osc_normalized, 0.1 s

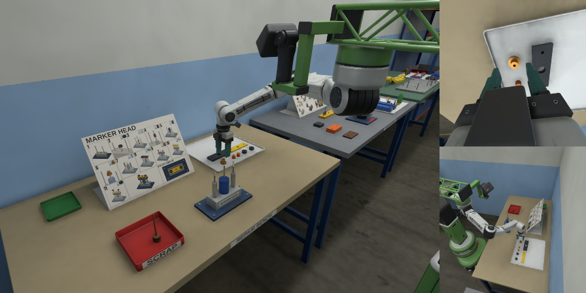R 859 119 870, 0 0 -100, 99 16 0, 54. Base. Camera -83 773 1484, 74 -50 -45, -56 -83 0

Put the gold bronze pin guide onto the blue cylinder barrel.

[0.000, -0.006, -0.022, 0.000, 0.000, 0.000, -0.14, 0.000, 0.000, 0.000]
